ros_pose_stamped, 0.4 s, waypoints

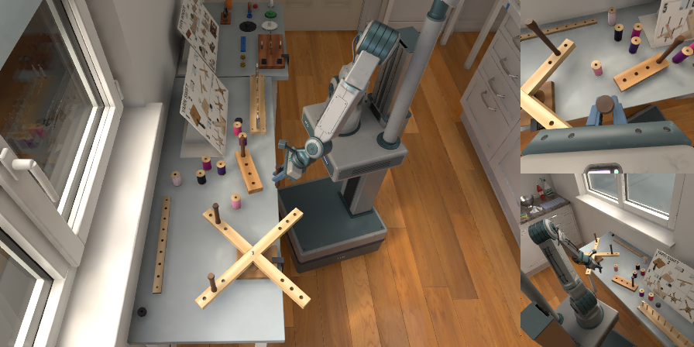R 391 188 930, 52 -24 -82, -41 -91 1, 15. Base. Camera 701 989 2065, -18 -58 -79, -96 29 0
pose: {position: {x: 0.3905, y: 0.1881, z: 0.9304}, orientation: {x: 0.933, y: -0.198, z: 0.295, w: 0.066}}
gripper: {position: 0.0150}
base: {forward: 0.0000, left: 0.0000, turn_left: 0.000}

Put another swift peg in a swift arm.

pose: {position: {x: 0.3504, y: 0.3174, z: 0.9349}, orientation: {x: 0.953, y: -0.021, z: 0.303, w: 0.008}}
gripper: {position: 0.0000}
